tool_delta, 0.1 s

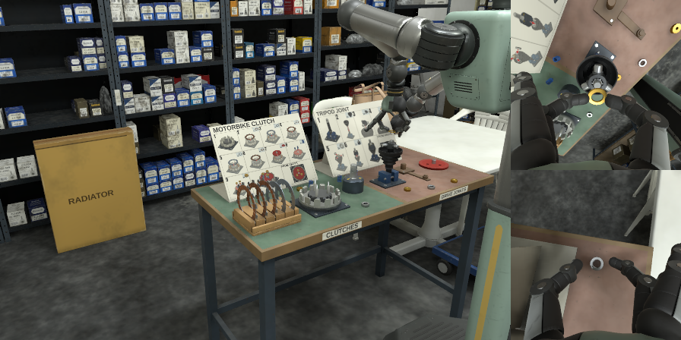R 645 615 2060, -40 82 41, 72 0 70, 40, tips 0 -30 145, 23 103 129, 0 28 146, -23 101 131. L 530 460 1624, 0 100 0, 86 0 -51, 21, tips 0 22 129, 23 -94 137, 0 -17 130, -23 -94 137. Base. Camera 678, -1 35 94, 100 3 0

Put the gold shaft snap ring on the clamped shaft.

R500500500500500500501t500500500i500501500m500500500r500502498 L500500503500500500485t500497498i500500500m500503498r500500500 B500500500
